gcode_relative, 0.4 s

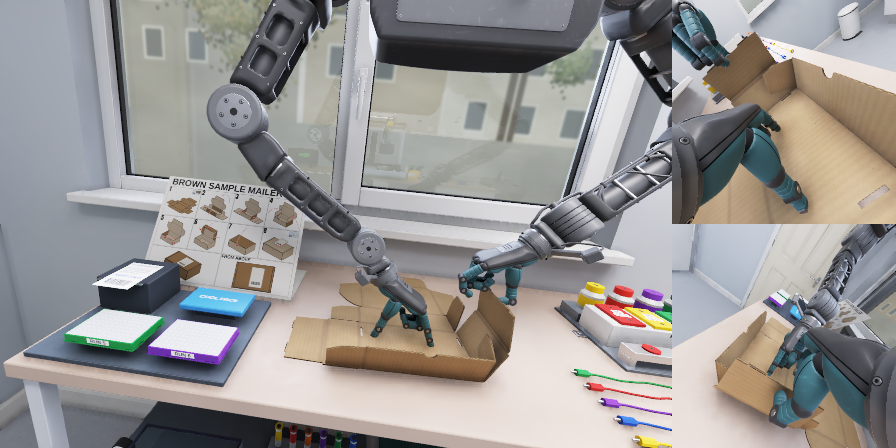R -43 -120 944, 0 14 -99, -3 99 14, 30, tips 16 16 107, 16 78 108, 6 44 74, -10 41 66. L -34 21 831, 1 0 -100, 5 100 0, 74, tips 15 14 122, 15 -107 123, 6 -44 75, -10 -40 66. Base. Camera -611 145 1230, 96 7 -27, 10 -99 9

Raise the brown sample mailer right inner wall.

T1 G91 G1 X-3.3 Y46.9 Z6.0 A0.0 B0.0 C0.0 S29.6
T2 G91 G1 X0.0 Y0.0 Z0.0 A0.0 B0.0 C0.0 S58.8
T2 M100 (thumb) -0.1 2.2 -0.1
